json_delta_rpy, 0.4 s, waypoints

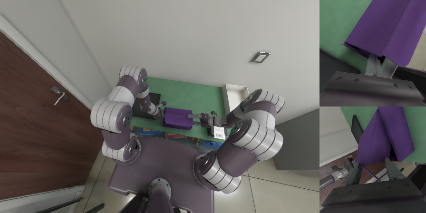R 375 -135 993, 12 84 -53, -22 -50 -84, 68. L 374 72 959, 21 -48 -85, -91 -41 1, 0. Base. Camera 9 15 1708, 51 12 -85, 23 -97 0

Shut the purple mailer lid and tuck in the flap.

{"right": {"position": {"x": 17.9, "y": -6.6, "z": -0.9}, "rotation": {"roll": -12.3, "pitch": 2.2, "yaw": 2.7}, "grip": 0.72}, "left": {"position": {"x": -7.2, "y": 25.2, "z": 15.7}, "rotation": {"roll": 0.3, "pitch": 0.0, "yaw": 0.0}}, "base": {"forward": 0.2, "left": 0.4, "turn_left": 0.0}}
